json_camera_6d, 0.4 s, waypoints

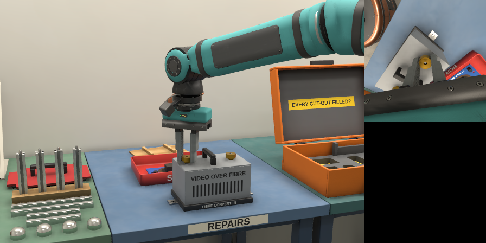R 11 85 1118, 0 97 23, -94 -8 34, 23. Camera 454, 0 -97 -23
{"arm": {"position": [0.011, 0.085, 1.118], "rotation": [-0.346, 0.211, -0.914, -0.938, -0.079, 0.337], "gripper": 0.023}}

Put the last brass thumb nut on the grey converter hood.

{"arm": {"position": [0.012, 0.087, 1.119], "rotation": [-0.983, 0.042, -0.180, -0.184, -0.223, 0.957], "gripper": 0.000}}
